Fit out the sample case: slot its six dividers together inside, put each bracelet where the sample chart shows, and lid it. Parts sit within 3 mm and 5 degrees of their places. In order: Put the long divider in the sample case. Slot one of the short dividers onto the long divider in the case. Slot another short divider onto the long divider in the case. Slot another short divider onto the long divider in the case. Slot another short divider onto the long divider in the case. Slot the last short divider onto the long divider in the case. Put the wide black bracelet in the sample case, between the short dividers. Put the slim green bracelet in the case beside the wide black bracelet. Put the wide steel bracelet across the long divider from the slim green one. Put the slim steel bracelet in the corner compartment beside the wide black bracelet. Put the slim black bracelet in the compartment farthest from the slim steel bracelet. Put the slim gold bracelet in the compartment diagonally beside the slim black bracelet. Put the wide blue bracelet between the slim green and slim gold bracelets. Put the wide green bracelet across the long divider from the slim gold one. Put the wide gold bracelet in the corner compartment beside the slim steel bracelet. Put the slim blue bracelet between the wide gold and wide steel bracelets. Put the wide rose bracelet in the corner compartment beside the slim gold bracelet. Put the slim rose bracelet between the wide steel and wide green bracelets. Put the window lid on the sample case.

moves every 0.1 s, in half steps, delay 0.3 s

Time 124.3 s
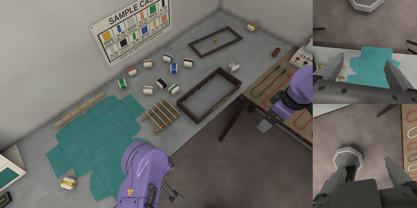C558 R586646318500600500583500556094e584570236 L486644272500600500418500443094e479578189

hold
B502500497
B505500491
B511500481
R501502502 B517500470
R501502504 B523499460
L502502506 B528499451
B534498443
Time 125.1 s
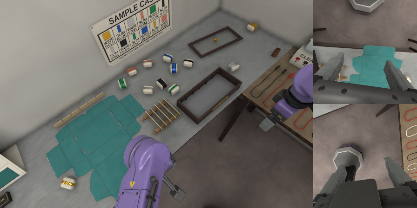C558 R590645320500600500585500553094e585570239 L488643279500600500415500447094e477578197

R503500501 B538498436
B541497429
R503502501 B544497425
B547497420
B549496417
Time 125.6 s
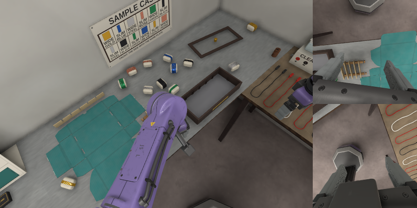C558 R607645327500600500593500536094e587570247 L499644306500600500407500464094e474578223

B551496413
L503500501 B551496414
B551496415
B549496415
B548496419
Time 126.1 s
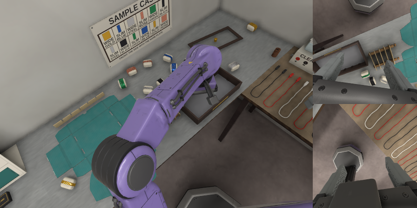C558 R640646333500600500600500505094e596570264 L531644347500600500400500495094e481578280

B545496423
B543497428
B539497435
B535498442
B530498449
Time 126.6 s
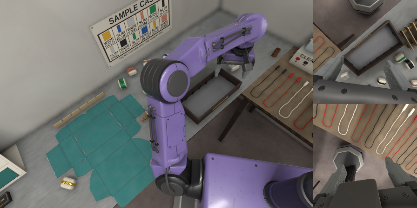C558 R667646329500600500598500479094e605570273 L565644371500600500402500521094e497578316

R499498498 B525498459
R497498499 L497498497 B519499468
B514499478
R496498500 B508499487
R496498501 L496498500 B503499496
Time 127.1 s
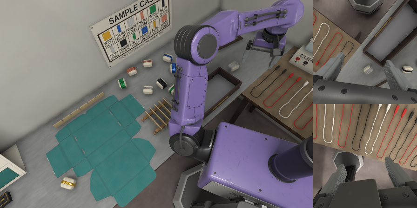C558 R686646322500600500592500460094e615570280 L594644383500600500408500540094e520578345

B503499507
B507499517
B512500529
B517500542
L498502505 B521500552
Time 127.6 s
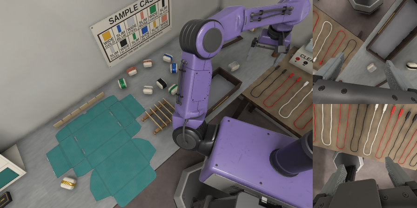C558 R687645324500600500591500459094e616570282 L596643385500600500409500541094e522578348

R497500503 B525501561
L496500500 B527501571
B530502579
R499500503 B532502584
L496500501 B535503588
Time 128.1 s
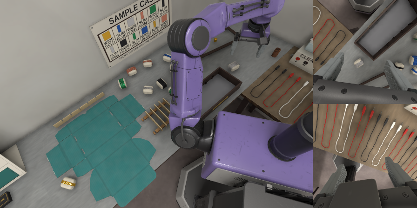C558 R678646356500600500597500476094e616570303 L577643400500600500403500524094e511577350

B536503590
R498498501 B536503592
B536503591
B535503589
B534503585
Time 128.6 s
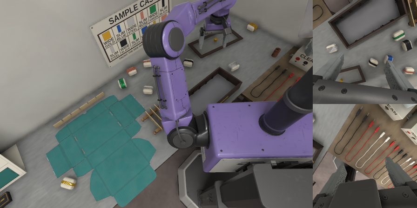C558 R656646397500600500600500502094e611570327 L547644414500600500400500498094e497577348

L500500500 B532503580
B529503573
B526503565
B523502555
L504498499 B519502544
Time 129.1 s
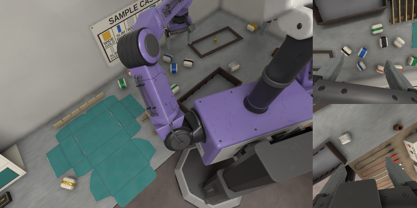C558 R615646437500600500594500533094e593570359 L507644419500600500406500467094e479577340

R504500499 B515502534
B510501524
B506501512
R505500496 L504498499
hold
